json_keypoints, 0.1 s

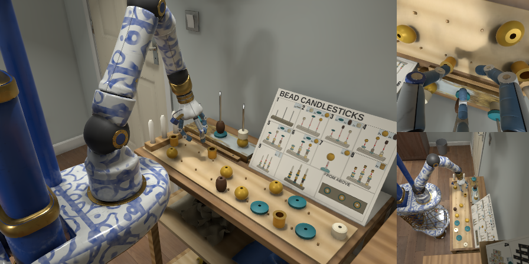R 463 111 91, 18 -18 -97, 32 94 -12, 56, tips 0 -36 147, 31 18 147, -31 18 147. Base. Camera -252 -702 688, 58 66 -47, 74 -67 -4
{"arm": {"points": [441.9, 132.3, 207.3, 451.3, 74.9, 95.7, 475.2, 146.3, 86.8], "thumb": [0.0, -36.1, 146.6], "index": [30.7, 18.0, 146.6], "middle": [-31.0, 18.2, 146.6]}, "base": [0.0, 0.0, 0.000]}

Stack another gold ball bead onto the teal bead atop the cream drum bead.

{"arm": {"points": [407.5, 152.8, 205.1, 402.9, 108.6, 87.3, 428.1, 180.5, 84.0], "thumb": [0.0, -36.0, 147.1], "index": [30.7, 18.2, 146.8], "middle": [-31.8, 18.8, 146.2]}}
